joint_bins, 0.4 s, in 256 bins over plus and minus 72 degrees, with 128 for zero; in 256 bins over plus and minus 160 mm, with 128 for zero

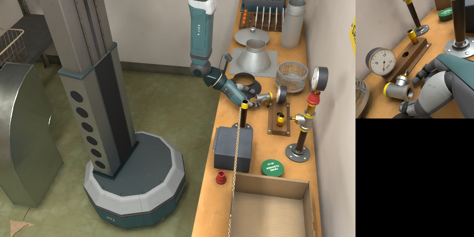R joints -2 108 74 -58 86, 594 57 25, 61 63 -48, 56 -77 -29, 28, tips 15 17 125, 15 76 125, 6 44 74. Torso joints 980. Base. Camera 757 -920 862, -32 64 -70, 91 40 -5

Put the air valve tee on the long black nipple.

127 129 126 129 128 40 128 133 128 128 122 128 128 128 128 128 128 128 128
